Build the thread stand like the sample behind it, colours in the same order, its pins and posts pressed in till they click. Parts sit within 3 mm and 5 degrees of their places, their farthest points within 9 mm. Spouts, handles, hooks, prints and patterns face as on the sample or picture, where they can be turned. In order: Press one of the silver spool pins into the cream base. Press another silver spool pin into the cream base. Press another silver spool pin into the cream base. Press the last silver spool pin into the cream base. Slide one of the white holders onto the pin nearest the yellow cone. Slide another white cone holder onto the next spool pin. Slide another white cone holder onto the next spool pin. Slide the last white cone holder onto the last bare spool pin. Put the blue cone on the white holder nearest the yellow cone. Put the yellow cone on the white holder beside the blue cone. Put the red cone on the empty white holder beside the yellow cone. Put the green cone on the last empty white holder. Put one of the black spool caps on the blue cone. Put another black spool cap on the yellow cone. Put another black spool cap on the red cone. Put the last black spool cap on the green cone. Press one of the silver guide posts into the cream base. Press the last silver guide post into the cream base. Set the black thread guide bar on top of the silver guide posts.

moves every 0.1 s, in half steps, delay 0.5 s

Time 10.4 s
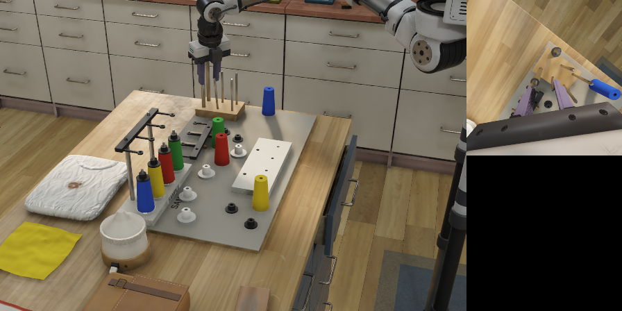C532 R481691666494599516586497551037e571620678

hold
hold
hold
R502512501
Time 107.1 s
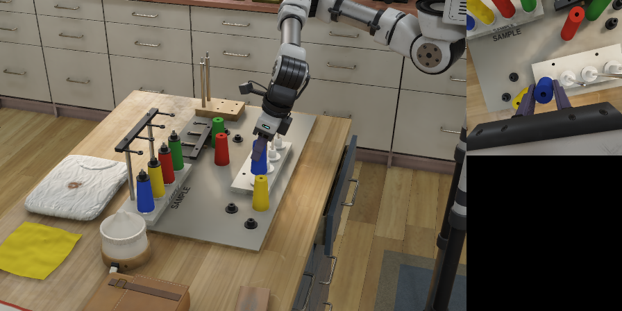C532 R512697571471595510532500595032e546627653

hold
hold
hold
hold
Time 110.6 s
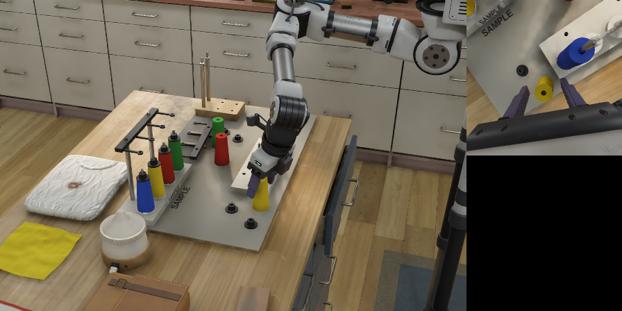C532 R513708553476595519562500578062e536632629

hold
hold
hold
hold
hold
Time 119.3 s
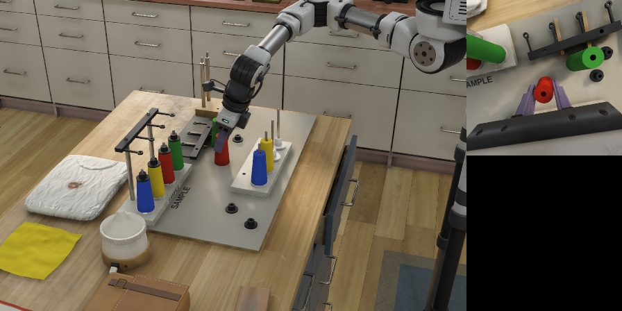C532 R489709603471595510532500595032e558639670

R500438500
R503416500
R511404499
R521402499
R540408498
R558418497
R576438496
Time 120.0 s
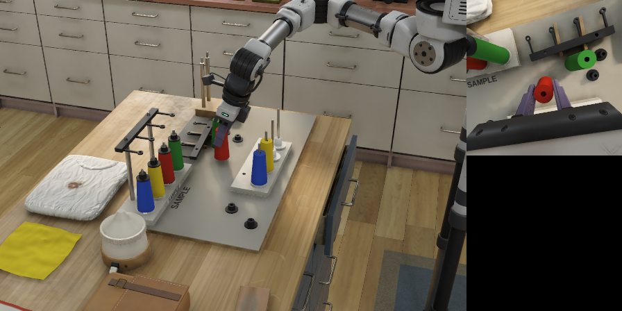C532 R489702603471595510532500595032e558636670

R588456494500500500500
R592476495
R592490495
R574500496e522500517
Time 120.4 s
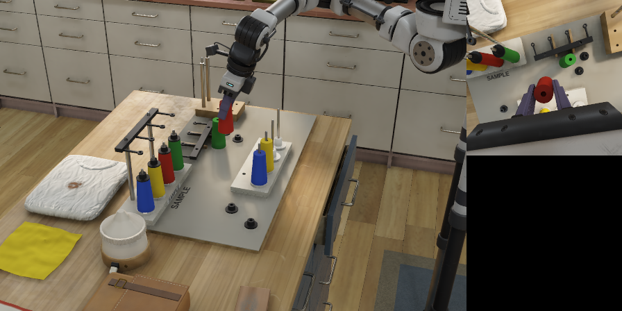C532 R494682603471595510532500595032e562626672

R547504498
R521504499
hold
R501500498
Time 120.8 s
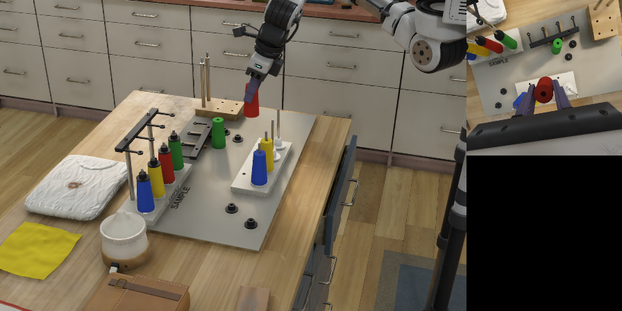C532 R514672601470595510531500595032e571618677

hold
R500502500
R500506500
R500514500
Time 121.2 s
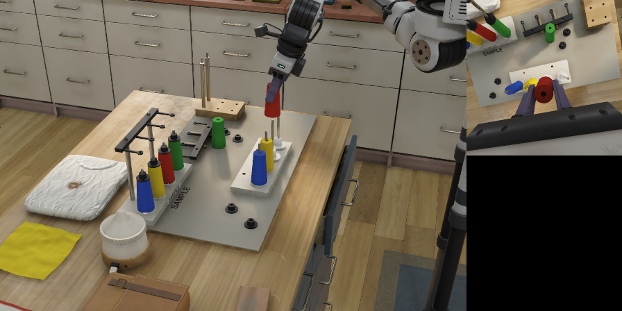C532 R522672601470595510532500595032e573619679

R500520500
R500526500
R500542500
R501560498
R500570500
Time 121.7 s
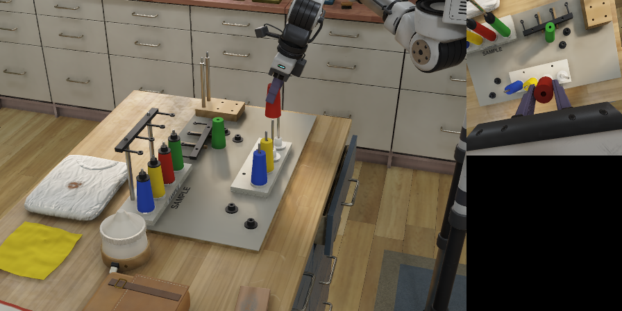C532 R522673601470595510532500595032e573619679

R500572500
R502570501
R500564500
R500548500
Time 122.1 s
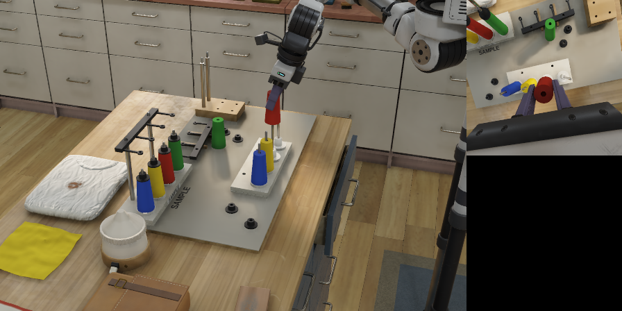C532 R522681601470595510532500595032e571623679

R501532498
R501520498
R500516500500500500516
R499510502
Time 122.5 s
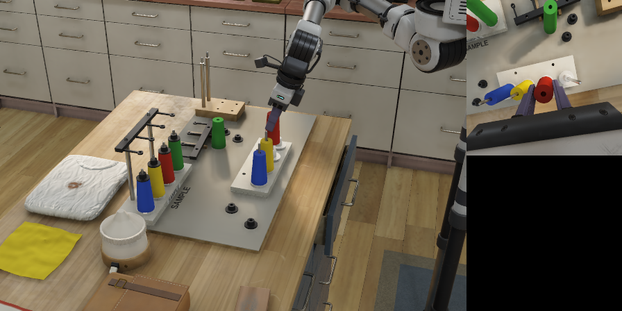C532 R522694601470595510532500595032e570628679

hold
hold
hold
hold
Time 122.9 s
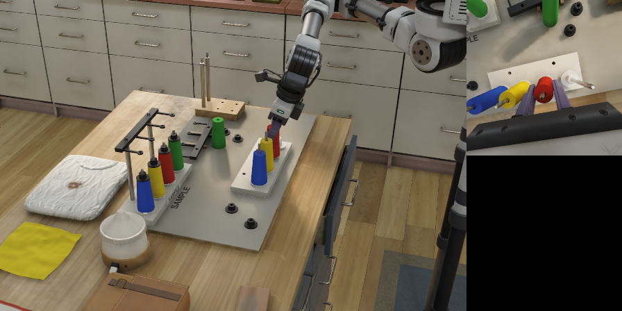C532 R522702600470595510532500595032e568633679

hold
hold
R500482500
R496462502
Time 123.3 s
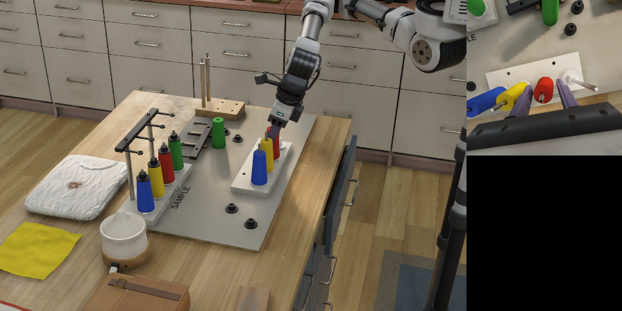C532 R522703601470595510532500595048e568633679

R484438511
R469424521500500500514
R444442537
R420472552
R409504559
R408522561
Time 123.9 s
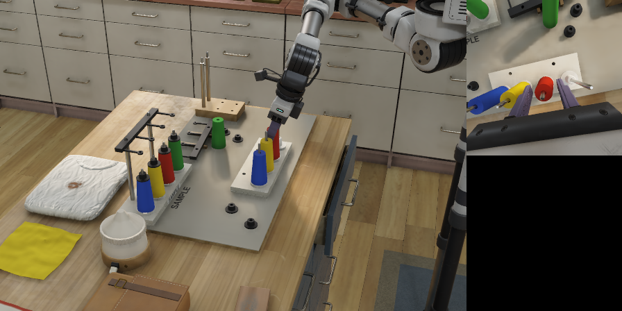C532 R522700601470595510532500595048e569631679

R411530560
R416528557
R434524543
R455516529
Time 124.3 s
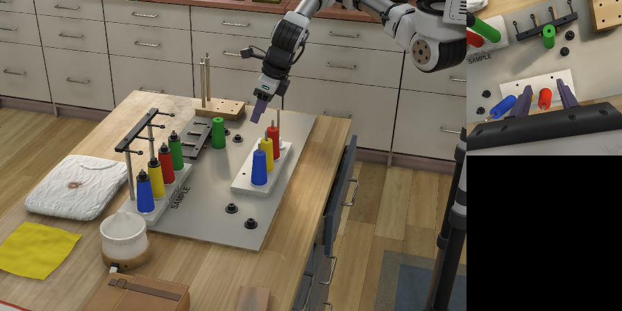C532 R511688608470595510532500595048e572626681

R479508514
R494502505
hold
hold
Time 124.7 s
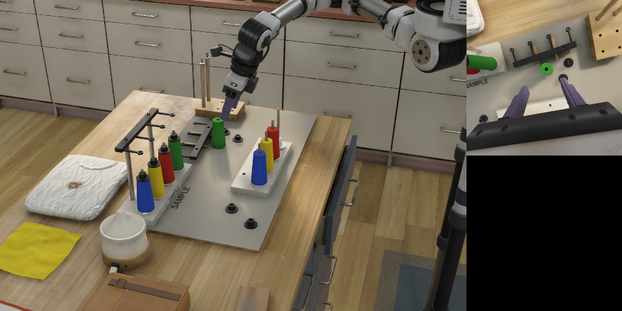C532 R491694622471595510532500595062e571632681

R500520500
R500540500
R501556498
R500556500
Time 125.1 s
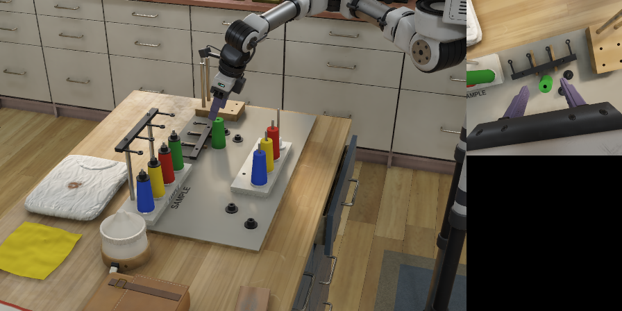C532 R487695625471595510532500595062e570633680

R500544500
R500528500
R500514500
hold
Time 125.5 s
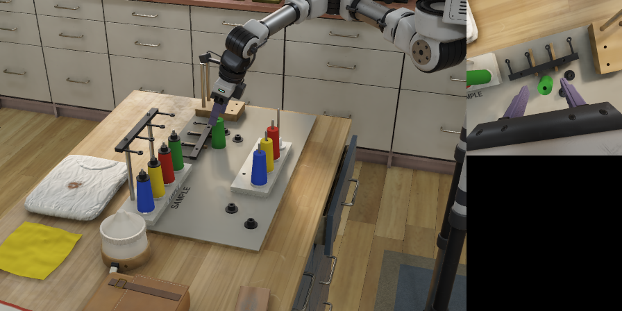C532 R487702625471595510532500595062e569636680

hold
R501500498500500500465
hold
hold
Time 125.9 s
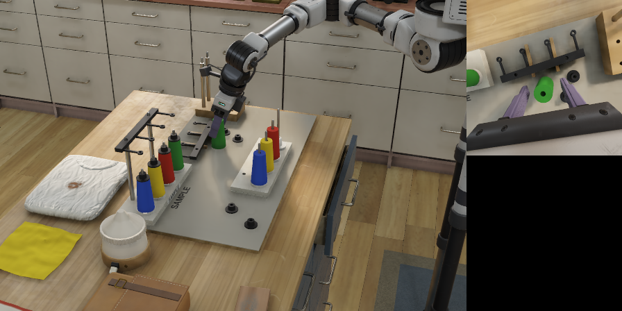C532 R487709625470595510532500595062e569639680

hold
hold
hold
hold
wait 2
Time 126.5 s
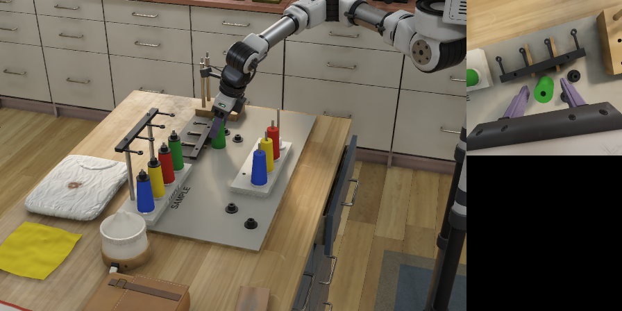C532 R487709625470595510532500595057e569640680

hold
R500482500
R500460500
R500428500
R504404501
R517390498
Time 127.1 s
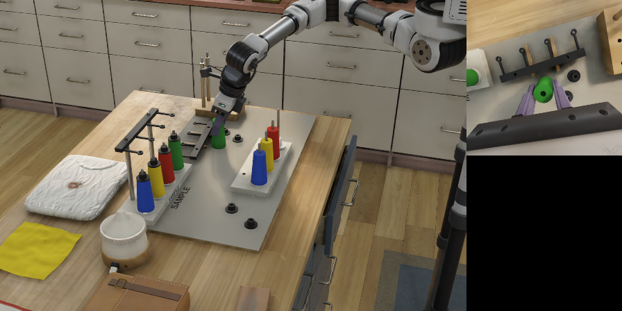C532 R487709625470595510532500595032e569640680

R533394493
R555408487e531458512
R576424483
R594448479
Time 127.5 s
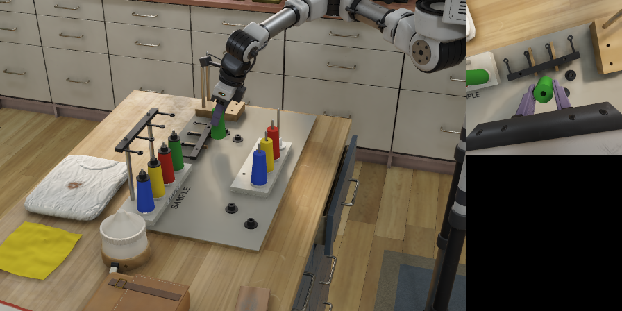C532 R487698625470595510532500595032e570636680

R604470476
R609490476
R605500478
R582504482
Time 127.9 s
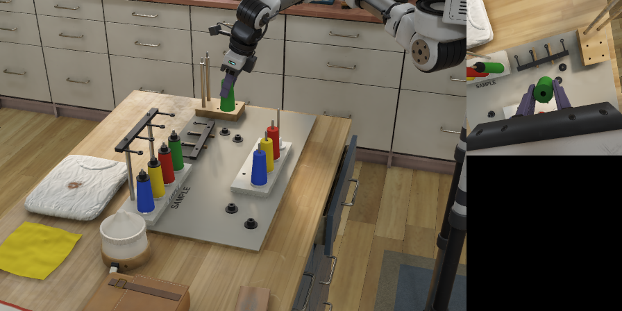C532 R498676622470595510532500595032e577623683

R555504487
R528504494
hold
hold
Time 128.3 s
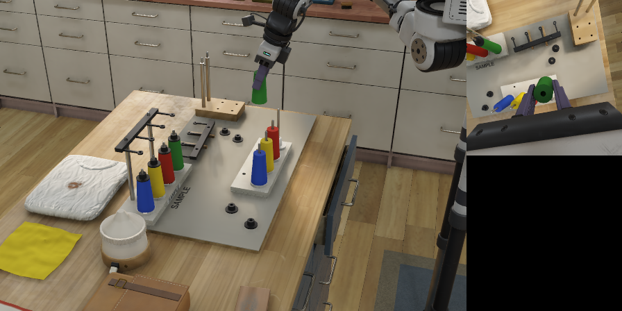C532 R520672617470595510532500595032e587618687

hold
R500508500
R500514500
R498520499
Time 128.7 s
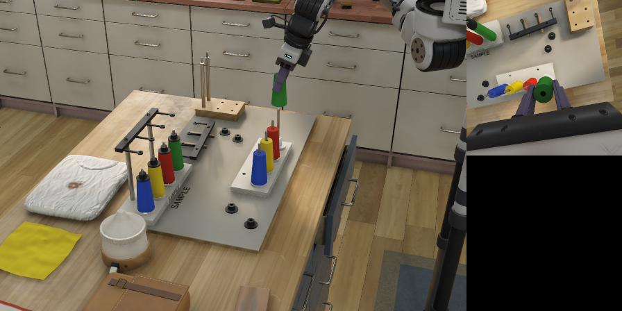C532 R527672615470595510532500595032e590618688

R498526499
R500542500
R502560501
R500570500
R500574500
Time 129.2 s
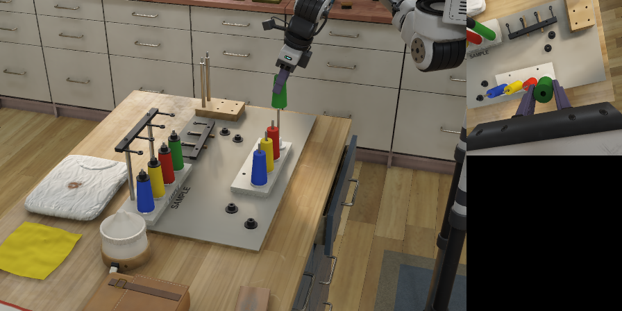C532 R527674615470595510532500595032e589618688

R500570500
R503562500
R503546500
R500532500
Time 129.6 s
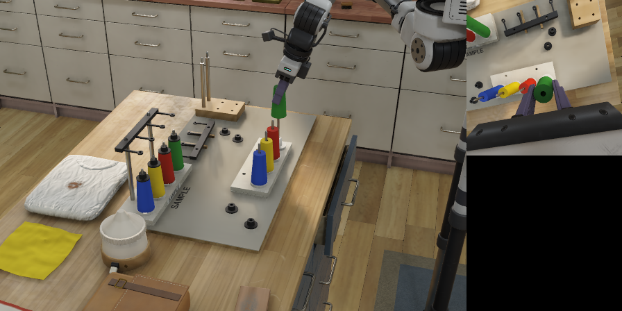C532 R527683615470595510532500595032e588622688

R500522500
R500518500500500500516
R500510500
hold
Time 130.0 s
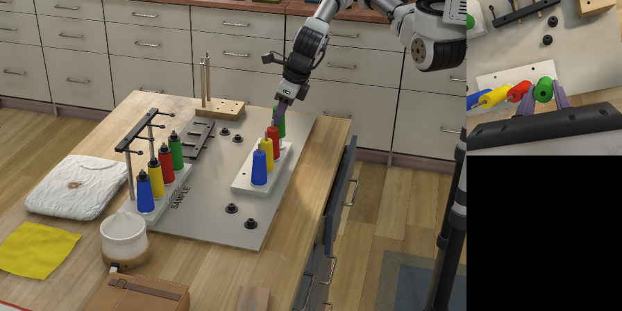C532 R527697615470595510532500595032e585629689

hold
hold
hold
hold
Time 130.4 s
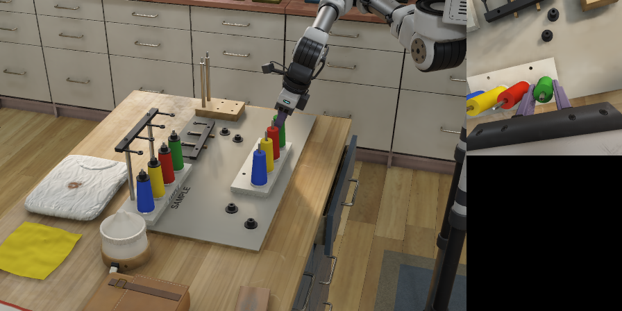C532 R527703615470595510532500595032e584632689

hold
R500484500
R500464500
R500436497
R497414490
R491402475
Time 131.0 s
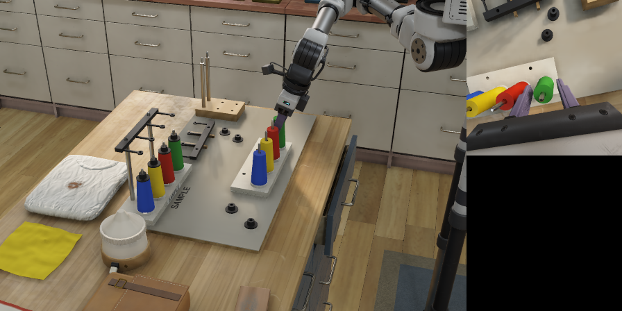C532 R527703615470595510532500595048e584632689

R487406457500500500492
R483428434501500498500
R480452414500500497500
R476480401499500494500e406486428
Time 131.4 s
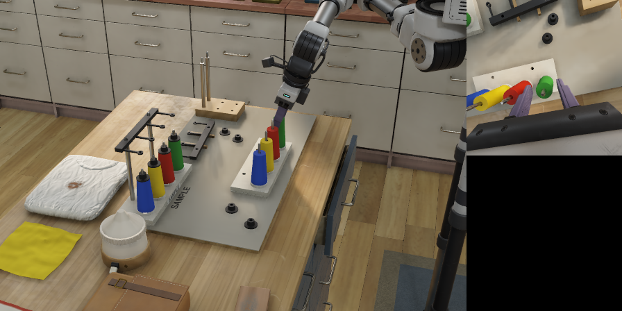C532 R527696615470595510532500595048e585628688

R475502398499500494500e407496421
R474518397498500496500
R475524398498500496500
R477526399498500496500
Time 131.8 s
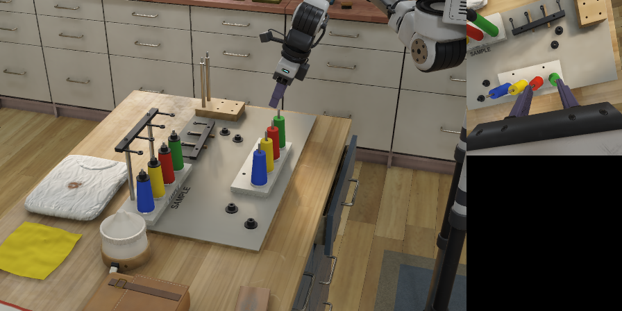C532 R525678607470595510532500595043e579618682

R475528398
R475528398497500498500
R476528396498500496500
R477530399498500496500
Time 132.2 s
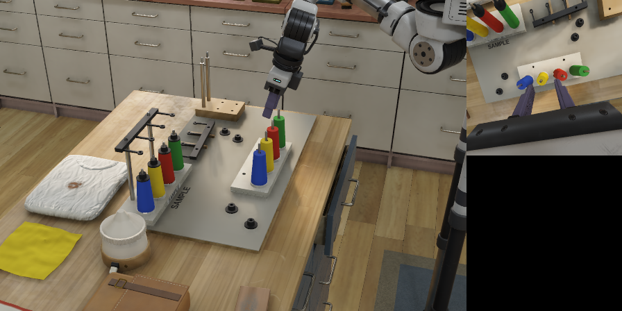C532 R519676586474596510532499595040e560616666

R477534402
R478550410497498498500
R481566423
R484582445
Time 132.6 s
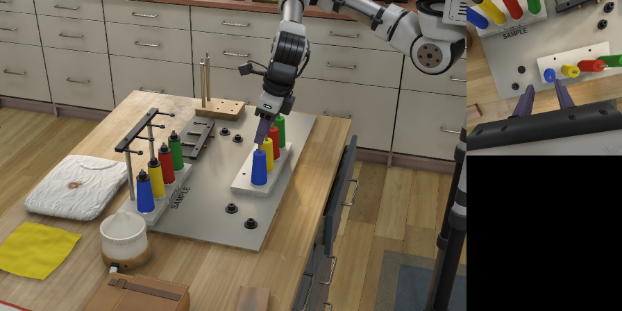C532 R514682564477597508532499595040e546618647

R491588466
R497574485
R499548494
R498522499
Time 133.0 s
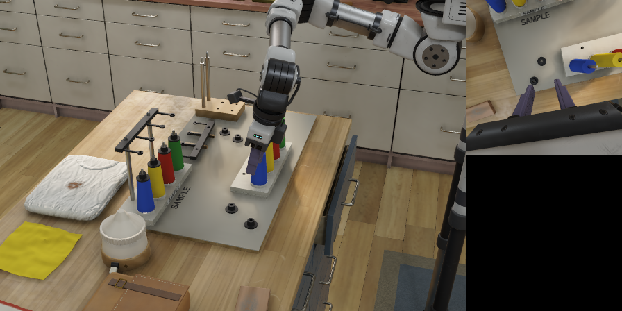C532 R509690543480598507532499595040e537623627

R500508500
hold
hold
R500512500
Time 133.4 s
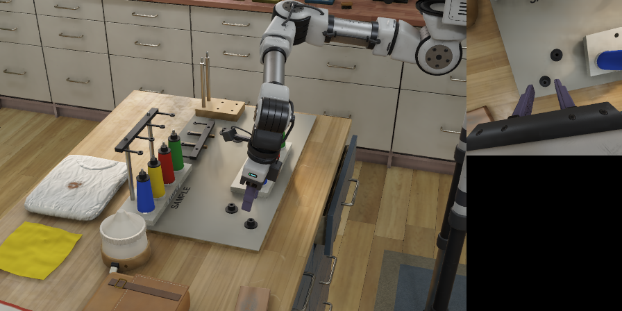C532 R507707535480598507531499595040e534633618

R500526500
R500534500
R500534500
R502528501
R500518500
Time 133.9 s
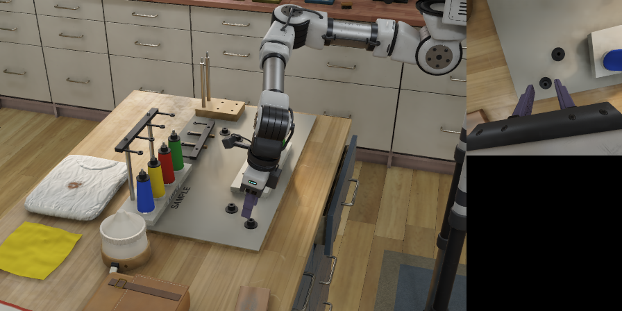C532 R507710535480598507531500595040e533635618

R500508500
hold
hold
R500500500501500498470
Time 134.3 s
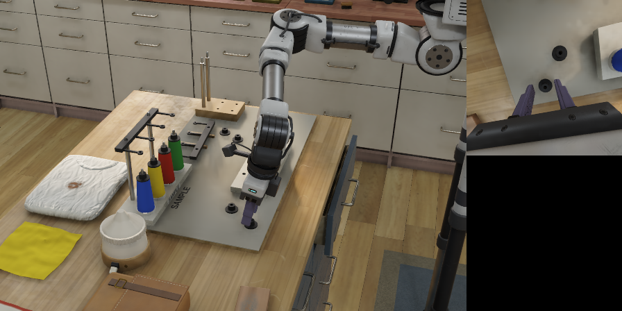C532 R507717535480598507531500595040e533638617

hold
hold
hold
hold
hold
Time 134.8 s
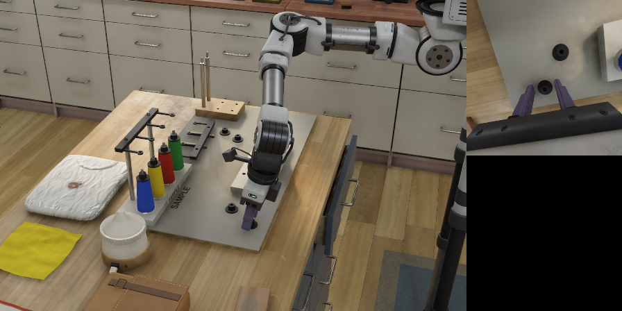C532 R507718535480598507531500595040e533639617

hold
hold
hold
R500500500500500500495
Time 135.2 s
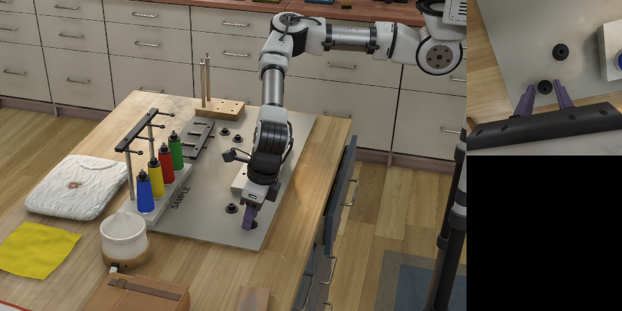C532 R507718535481598507531499595031e533639617

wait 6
R500488500
R500470503
R501442508
R503422512
R508412526
R511414541
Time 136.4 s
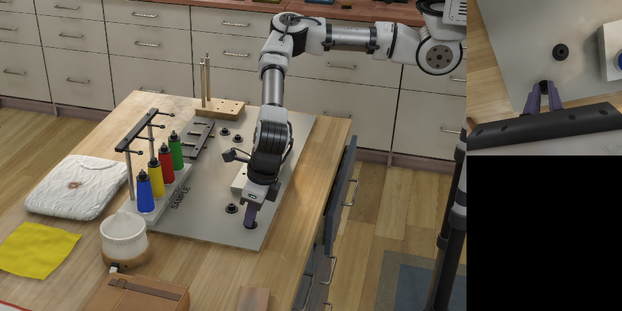C532 R507718535481598507531499595015e533638617

R515422557
R519432567
R522444577e529472580
R524454584
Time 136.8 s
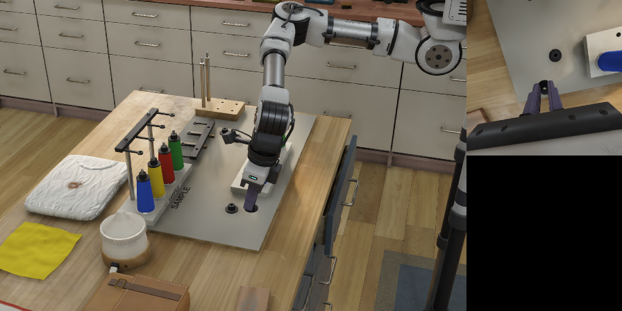C532 R508703538480598507531499595015e534630621

R523462585
R521468581
R517478561
R511486539
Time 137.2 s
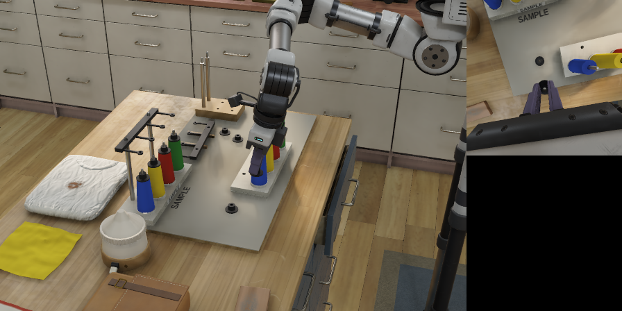C532 R511689549480598507531500595015e538623631

R504492518
hold
R500500500
hold
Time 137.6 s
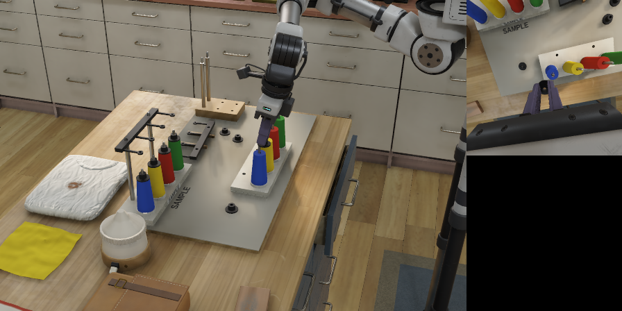C532 R516682566480598507531500595015e546618648

hold
R493502502
R484506505
R481512505497502500500
R484514505
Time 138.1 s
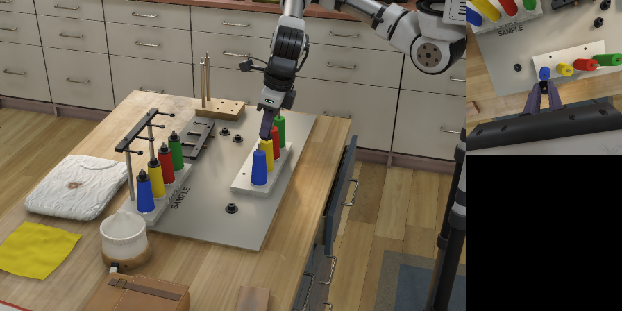C532 R517680570480598507531499595015e549617653

R489516504
R495516504
R499518502
R500518500
R500518500
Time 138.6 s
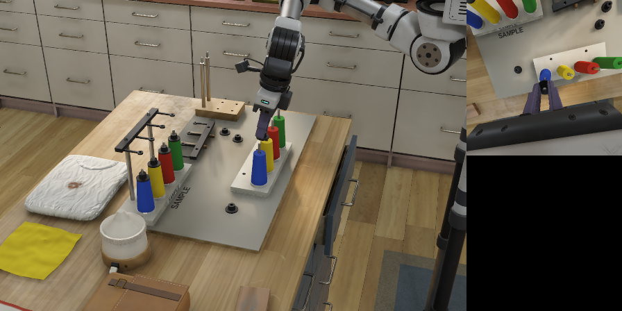C532 R514682571480598507532500595015e549618653

R500518500
R500524500
R500532500
R499536502
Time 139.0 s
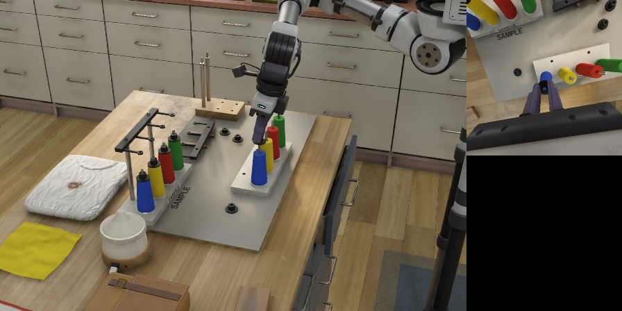C532 R513686571480598506532500595015e549621654

R499534502
R499530502
R499530502
R499530502
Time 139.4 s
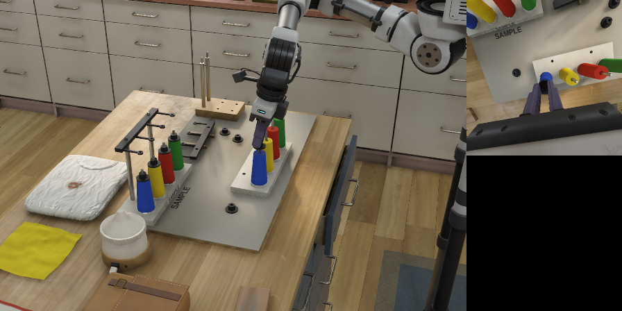C532 R513689571480598506532501595015e548622654

hold
hold
R502514501
R503504500501500498516
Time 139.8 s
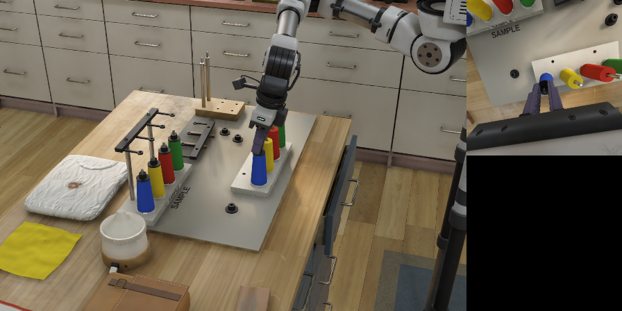C532 R512692571479598506532501595016e548624654

R503502500
hold
hold
hold
hold
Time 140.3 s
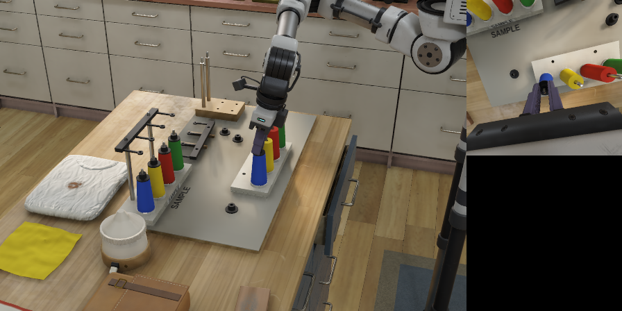C532 R512693571479598506532501595015e548624654

hold
hold
R500486500
R498470499
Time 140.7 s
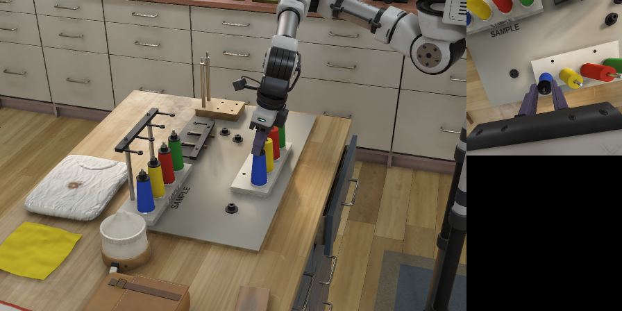C532 R513693571480598507532500595032e548624654

R490450490
R481444478500500500509
R469460458
R457490442
R450522434
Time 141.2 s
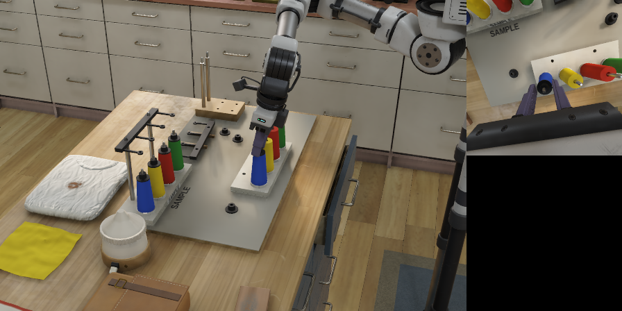C532 R513692571480598507532500595031e548623654

R449546435
R457566444500500500500
R466580456
R478588473
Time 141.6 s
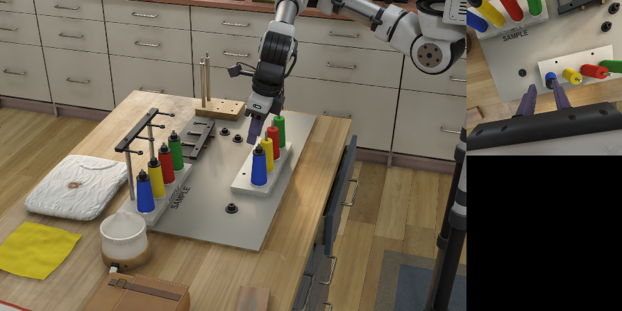C532 R508682565480598506532500595041e545619645

R488586486
R496566495
R500544500
R500520500
